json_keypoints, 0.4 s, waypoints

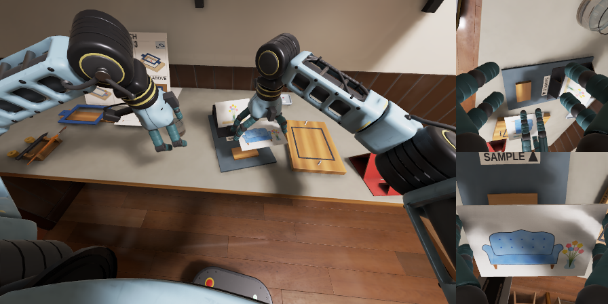R 523 15 119, 10 4 -99, 42 -91 1, 112, tips 19 -77 125, 19 77 125, -19 77 124, -19 -77 125. L 400 223 181, 34 -4 -94, 85 44 29, 64, tips 19 40 124, 19 -40 123, -19 -40 124, -19 40 123. Base. Head 13 50. Camera 130 21 468, 63 15 -77, 23 -97 0
{"right": {"points": [511.1, 10.8, 238.5, 495.3, 74.9, 118.6, 550.8, -44.5, 119.7], "thumb": [18.6, -77.2, 124.7], "index": [18.6, 77.3, 124.5], "middle": [-18.6, 77.4, 124.5], "ring": [-18.6, -77.1, 125.0]}, "left": {"points": [358.6, 227.8, 293.2, 435.2, 241.1, 192.7, 364.2, 204.2, 168.5], "thumb": [18.6, 39.8, 123.6], "index": [18.6, -39.9, 123.3], "middle": [-18.6, -39.9, 123.7], "ring": [-18.6, 40.0, 123.3]}, "base": [0.0, 0.0, 0.000], "head": [0.231, 0.867]}

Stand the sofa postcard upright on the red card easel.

{"right": {"points": [458.0, -115.0, 245.5, 473.3, -39.8, 132.1, 523.8, -161.4, 134.7], "thumb": [18.6, -74.4, 125.7], "index": [18.6, 74.1, 126.0], "middle": [-18.6, 74.1, 125.9], "ring": [-18.6, -73.5, 126.7]}, "left": {"points": [358.0, 226.2, 293.8, 434.5, 239.7, 193.4, 363.7, 202.9, 169.1], "thumb": [18.6, 39.8, 123.3], "index": [18.6, -39.7, 123.2], "middle": [-18.6, -39.5, 123.3], "ring": [-18.6, 39.5, 123.3]}, "base": [-0.1, -0.1, 0.000]}
